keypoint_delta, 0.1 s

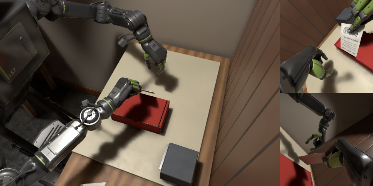R -27 703 522, 74 56 38, 23 -73 64, 0, tips 16 39 124, 17 50 125, 6 45 63, -10 43 56, -22 42 51. L 37 746 653, 1 100 0, -78 1 62, 21, tips 15 -21 124, 16 -72 125, 7 -44 75, -10 -40 66, -21 -39 60. Base. Camera 895, -3 81 58, 100 3 0

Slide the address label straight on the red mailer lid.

R497521495499504497501497503t501504499i501494498m500500500r500500500l500500500 L500500500496500503503500497t500500500i500500500m500500500r500500500l500500500 B500500500
